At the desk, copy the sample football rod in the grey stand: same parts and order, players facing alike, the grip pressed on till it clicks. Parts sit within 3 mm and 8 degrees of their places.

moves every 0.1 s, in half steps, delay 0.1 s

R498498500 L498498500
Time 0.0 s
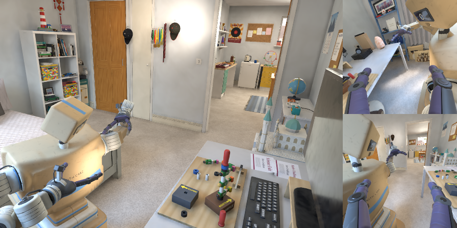C519 R425624427522507597597510477126t500426646i500574647e346625354 L438619513494529405404525514126t500575646i500426647e428655607

R498496500 L498496500
R496490502e502498500 L496490500e504490500
R496482502e500492500 L496484502e504486502
R496476500e500486500 L496478502e502478502
R496470500e500480502 L496470502e502470504
R498466500e502476504 L496464500e506462504
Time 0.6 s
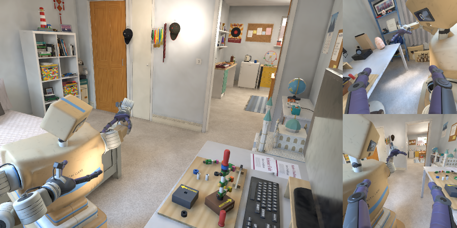C519 R424620427522507597597510477126t500426646i500574647e346622355 L438615513494529405404525514126t500575646i500426647e428650608

R498458502e502474504 L498458500e510456506
R498454502500500498500e502470504 L498454500498500498500e508454504
R498454500e500464504 L498454500e502454504
R498452500e500460504 L496454500e500450504
R496454500e500460504 L496454502e500450504
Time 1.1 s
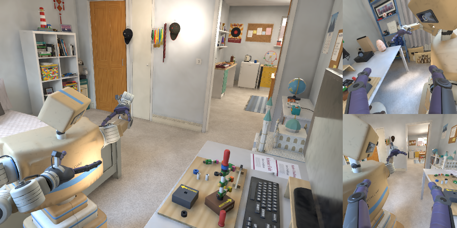C519 R424608427522507597597509477126t500426646i500574647e346613356 L438603513494529404404526514126t500575646i500426647e430638609

R498456500e500458504 L498454502e500450504
R498452500e500456506 L498452500e502448504
R498454500e500458504 L498454500e502450504
R498452500e500458504 L498452500e502448504
R498452500e500458504 L496454500e500450504
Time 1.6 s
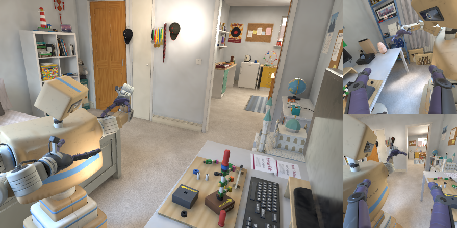C519 R424597427522507597597509477126t500426646i500574647e346603357 L438592513494529404404526514126t500575646i500426647e430628610

R496452500e500456504 L496454500e500448504
R496454500e500458504 L498454500e500448504
R498454500e500458504 L498452500e502448504
R498452500e502456504 L498452500e502448504
R498452500e500456504 L498452500e502448504
